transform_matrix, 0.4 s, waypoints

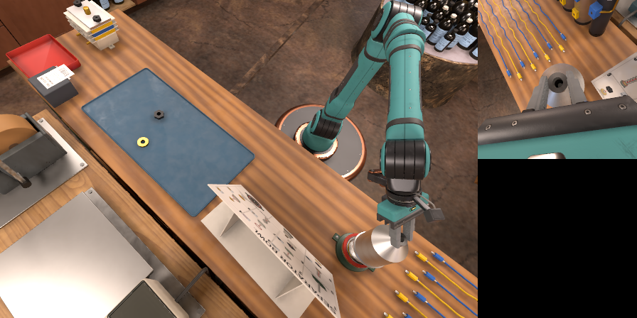R 509 522 252, 8 67 -74, 99 -11 0, 31. Base. Camera 961 377 874, -31 -35 -88, -84 53 8
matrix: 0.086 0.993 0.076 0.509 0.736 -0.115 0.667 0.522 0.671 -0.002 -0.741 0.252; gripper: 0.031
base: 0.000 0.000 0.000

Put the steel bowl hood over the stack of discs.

matrix: 0.085 0.993 0.076 0.508 0.736 -0.114 0.667 0.521 0.672 0.000 -0.741 0.226; gripper: 0.021
